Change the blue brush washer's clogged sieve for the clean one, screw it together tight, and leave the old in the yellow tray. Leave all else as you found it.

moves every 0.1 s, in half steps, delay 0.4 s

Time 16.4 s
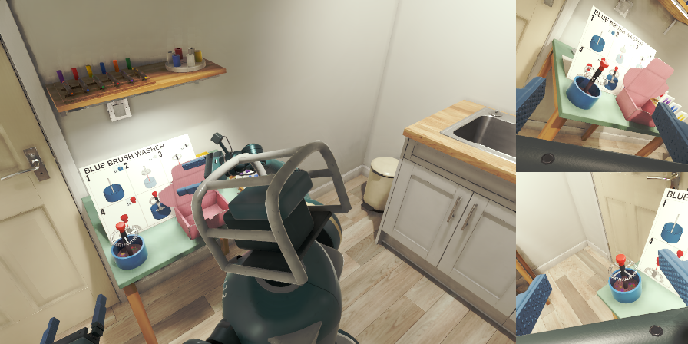C535 R441636430405529493492499600110e529672476 L395666352477507597590465524110e448722275

hold
R500496500 L500496500
R500488500e500488500 L500488500e500488500
R500476500e502476499 L500476500e503474501
R500464500e502462499 L500464500e503462501
R500454500e498456501 L500456500e497456499
R500444500e491448501 L500446500e490452499
R500446500e491448501 L500444500e490452499
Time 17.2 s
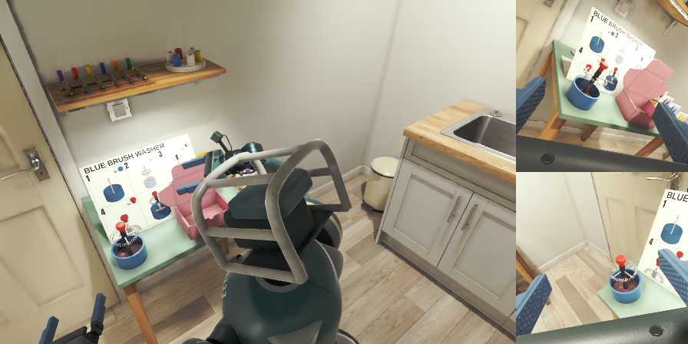C535 R441633430405530493493499600110e529669476 L395663352477507597591465524110e448719275

R500454500e497454499 L500452500e496454500
R500458500e500458500 L500458500e502456499
R500456500e500456500 L500458500e502456499
R500460500e503458501 L500460500e503458501
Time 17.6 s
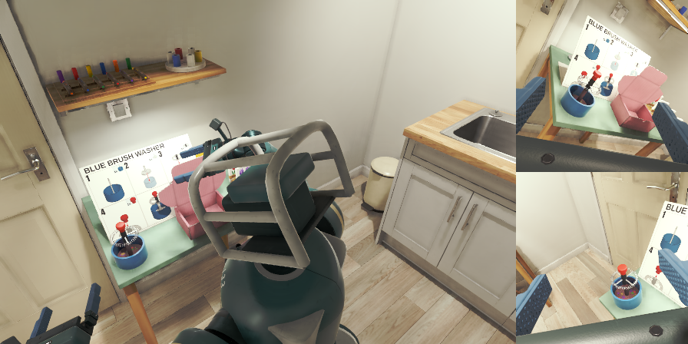C535 R441623430405529493492498600110e527659476 L395653352477507597590465524110e447710275

R500460500e503458501 L500458500e501458502
R500456500e500456500 L500456500e501456502
R500452500e498454501 L500452500e500454500
R500456500e500456500 L500456500e502456499
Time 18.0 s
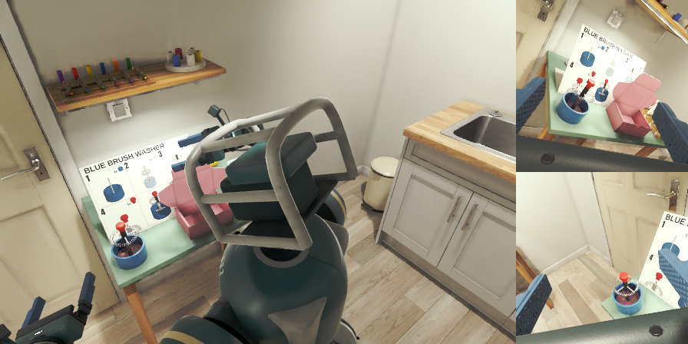C535 R441614430405530493492498600110e527650476 L395644352477507597590465524110e447701275

R500458500e500456500 L500458500e500456500
R500458500e502458499 L500458500e500458500
R500456500e502456499 L500456500e500456500
R500458500e502456499 L500458500e503456501
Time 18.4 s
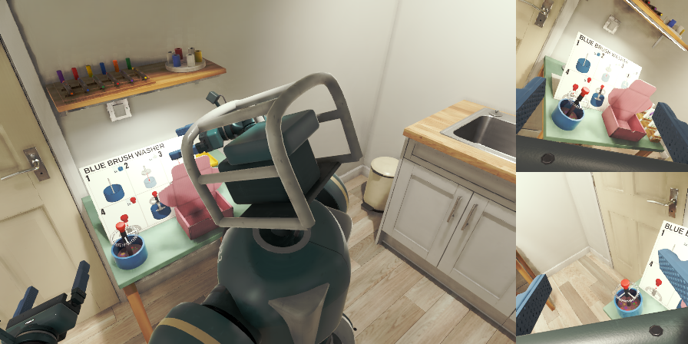C535 R441605430405530493492498600110e527641476 L395635352477507597590465524110e447691275

R500462500e504460500 L500462500e507458500
R500472500e509468499 L500472500e513466502
R500484500e507480500 L500484500e508480502
hold
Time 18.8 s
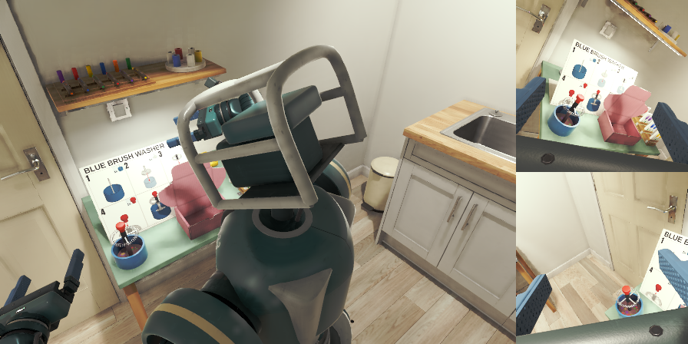C535 R441596430405530493492498600110e528632476 L395626352477507597591465524110e447682275

hold
hold
hold
hold
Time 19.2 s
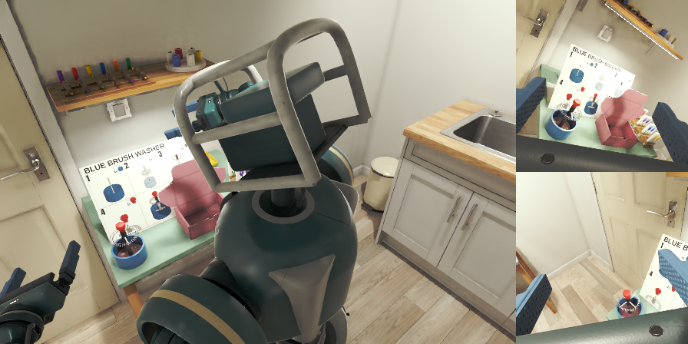C535 R442592430405529493493498600110e529628476 L395622352477507597590465524110e449678275

B500501499
B500502497
B501504495
B501506493
B501508491
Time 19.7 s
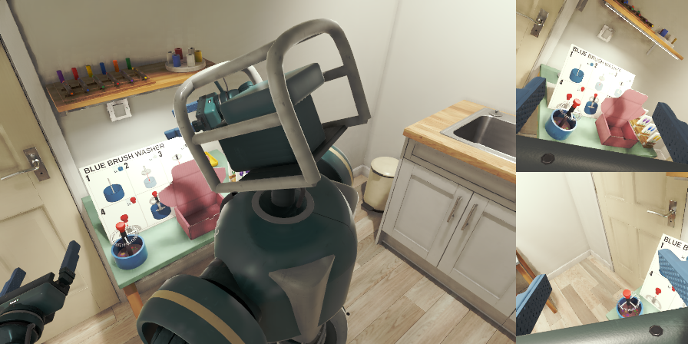C535 R441592430405530493493499600110e529628476 L395622352477507597591465524110e448678275

B501510489
B501512487
B501513485
B502515483
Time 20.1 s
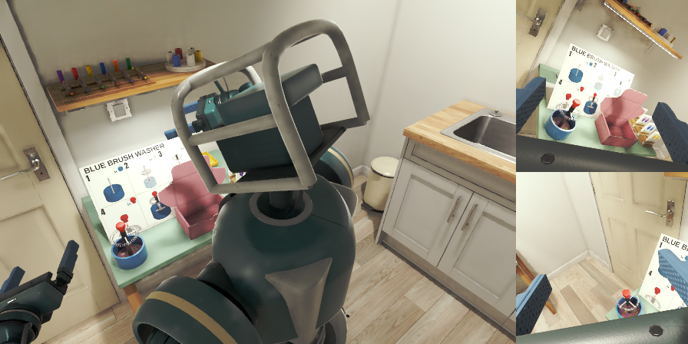C535 R442592430405530495494499600110e530628474 L393622352478507597591465522110e446678275

B502516482
B502518480
B502520478
B503522475
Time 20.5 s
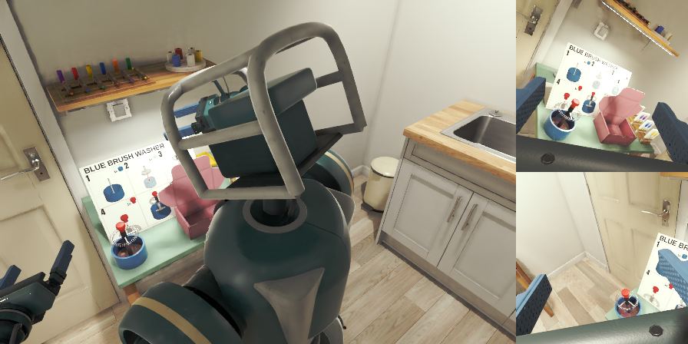C535 R442592428404529499499499600110e532628468 L391622353483507598592465519110e440678273

B503523473
B504524472
B504526471
B504527469
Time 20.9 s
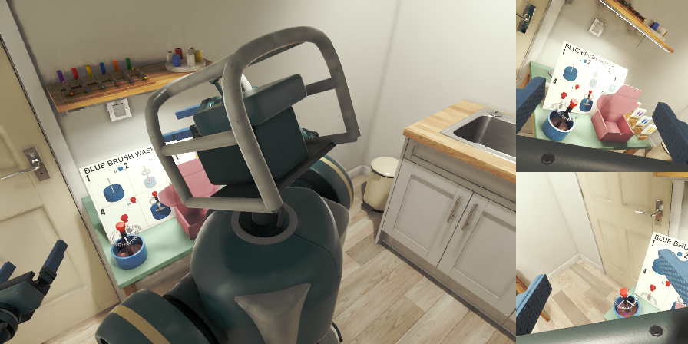C535 R443592426405529505505499600110e535628460 L387622354489507599593465513110e430678271

B503528467
B504530465
B504531464
B505533463
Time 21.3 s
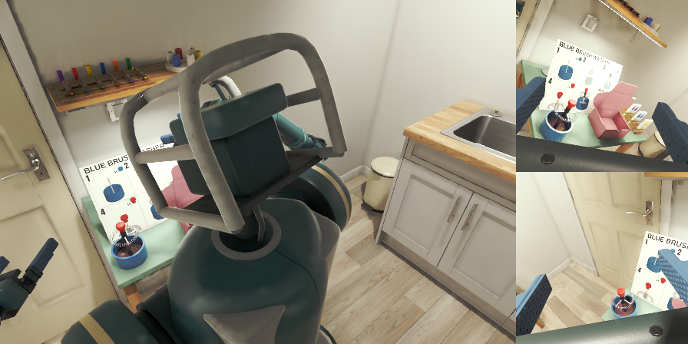C535 R443592424405529513513499599110e538628450 L381622357497507600594465505110e418678270

B505534462
B505535460
B505535459
B505537458
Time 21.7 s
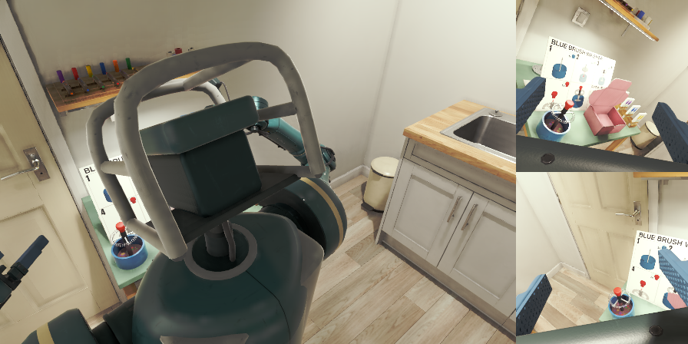C535 R444592420407529523524499597110e541628437 L376622360508507599594465495110e403678271

B505537458
B506538456
B506539455
B506541454
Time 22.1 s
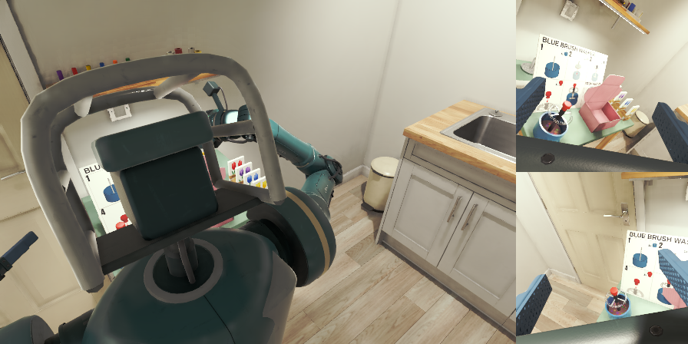C535 R445592416411529534535499594110e543628421 L369622365519507598592465484110e386678273

B506541454
B506541453
B506542452
B506542452
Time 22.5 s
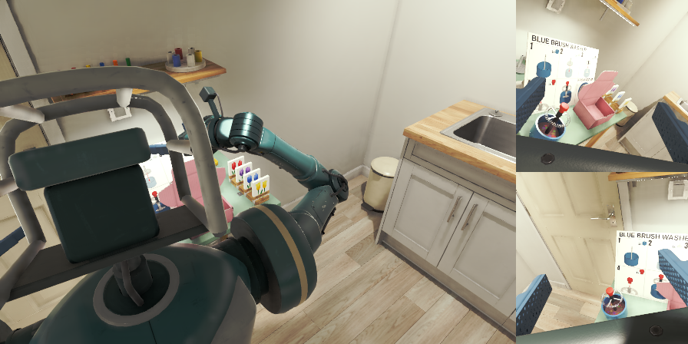C535 R444592412416529545547499588110e542628404 L363622370532507595590465472110e367678277

B507543451
B507542451
B507543451
B506543451
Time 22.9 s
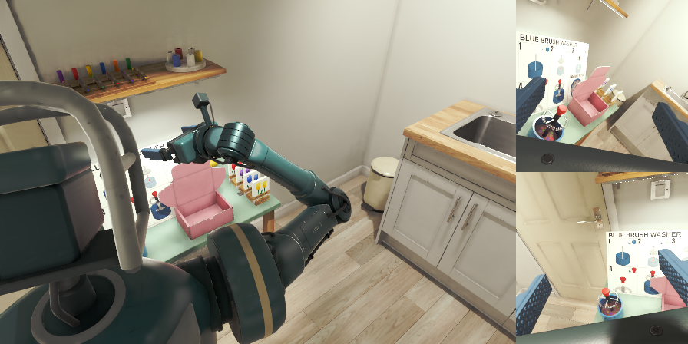C535 R443592408423529556558499581110e539628386 L357622377544507589585465460110e348678284

B506543451
B506542451
B507543451
B507543451
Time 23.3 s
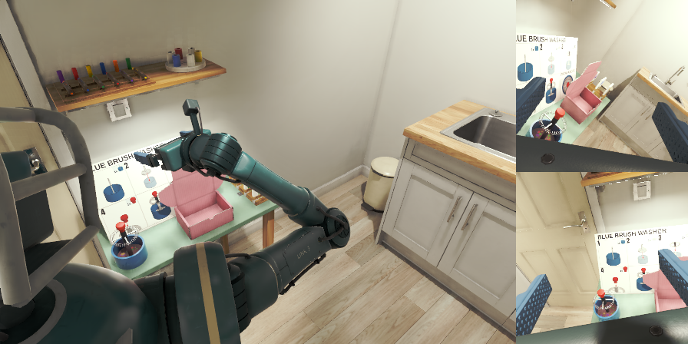C535 R441592403431529566569499572110e533628369 L352622386557507582578465449110e330678294

B507543451
B506541452
B506541452
B506541453
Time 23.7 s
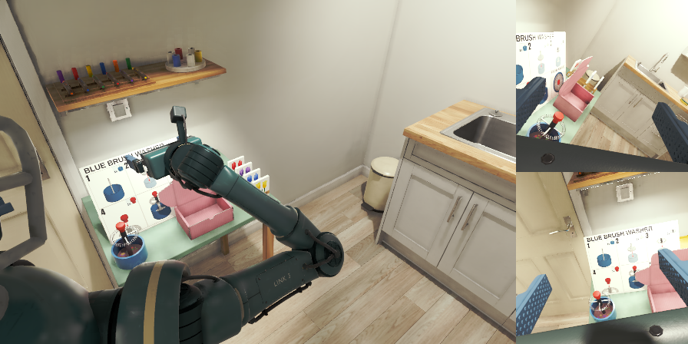C535 R439592399441529576579499562110e525628352 L348622394568507573570465438110e314678307

B506541453
B506540455
B506539455
B506539456
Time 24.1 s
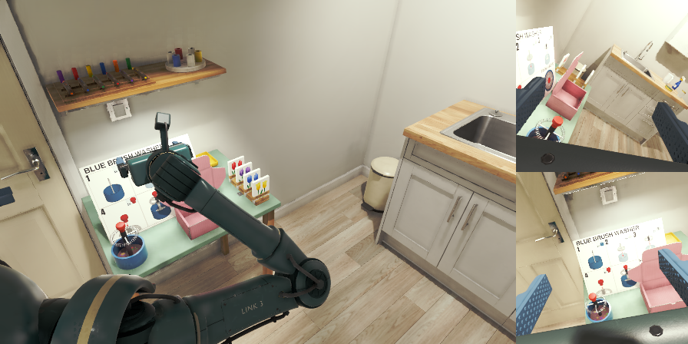C535 R437592395452529583587499550110e515628336 L346622403577507563561465429110e300678322

B505538457
B505537458
B505535459
B505534460
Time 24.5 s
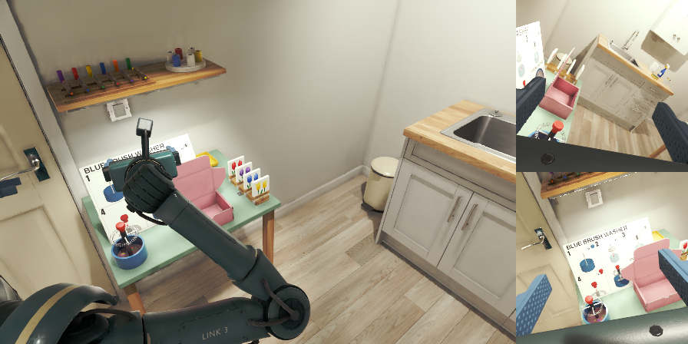C535 R433592392464529588592499538110e504628324 L344622412585507553551465422110e288678337

B505534462
B505533463
B504531464
B504530465
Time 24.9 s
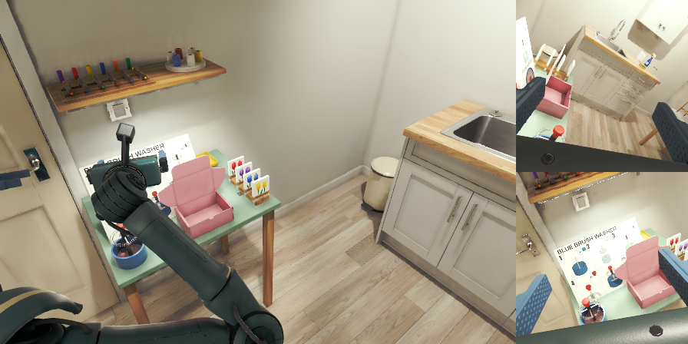C535 R430592390475529592596499527110e492628313 L344622420590507542542465416110e280678352

B504529467
B504527469
B503526471
B503524472
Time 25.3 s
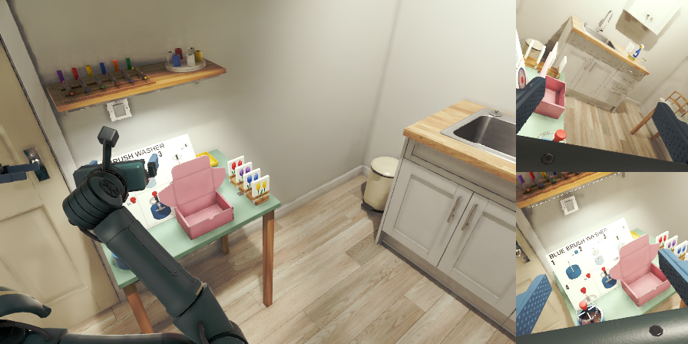C535 R427592388484529594599499517110e481628305 L345622427594507532533465412110e273678366

B503523473
B503521476
B502520477
B502518479
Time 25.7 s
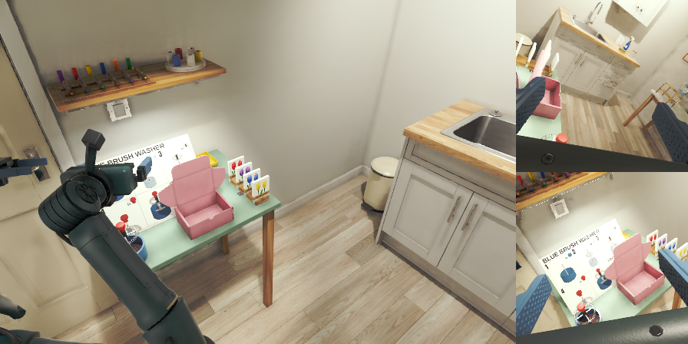C535 R425592387493529595600499508110e471628300 L346622433597507524525465410110e270678378

B502517481
B502515484
B502513485
B501511487
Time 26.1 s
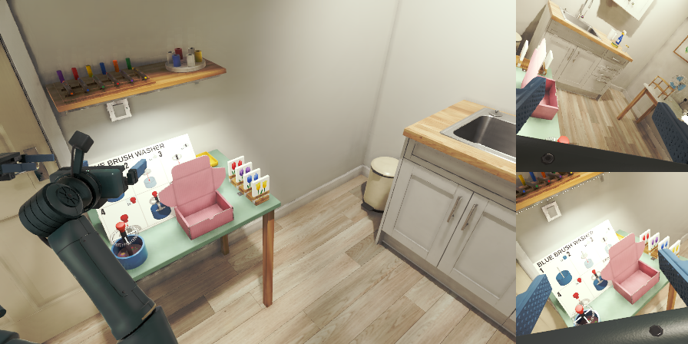C535 R423592386499529596600498501110e463628296 L347622437598507518519465408110e267678388

B501510489
B501508491
B501506493
B500504495
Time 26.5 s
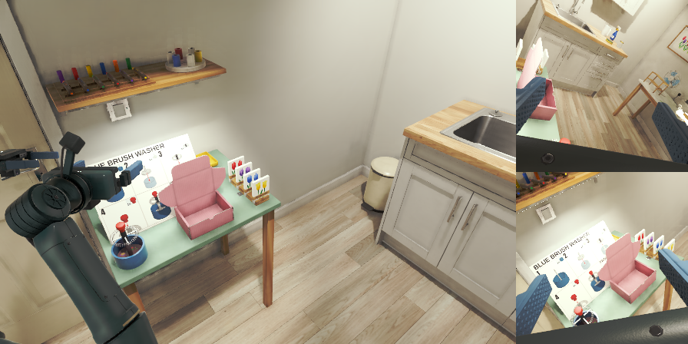C535 R421592385503530595600498497110e457628294 L348622440599507513515465407110e266678395

hold
hold
hold
hold
